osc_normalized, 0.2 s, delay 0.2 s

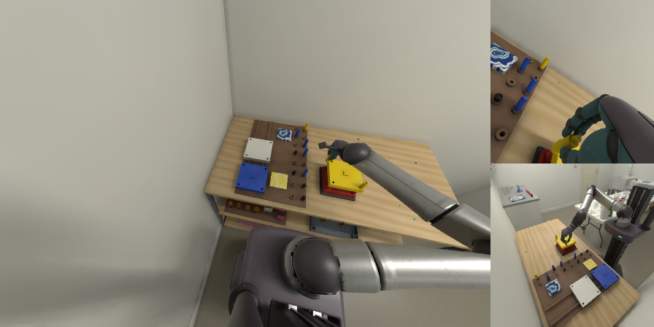R 541 -134 172, 11 -2 -99, 98 -16 11, 10, tips 15 34 124, 24 59 125, 6 59 126, -10 42 56, -22 42 51. Base. Camera 11 166 800, 54 12 -83, 21 -98 0

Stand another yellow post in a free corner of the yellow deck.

[-0.180, -0.052, -0.048, 0.006, 0.001, -0.010, 1.00, 0.000, 0.000, 0.000, 0.000, 0.000, 0.000, 0.000, 0.000, 0.000, 0.000, 0.000, 0.000, 0.000, 0.000, 0.000, 0.000, 0.000, 0.000]
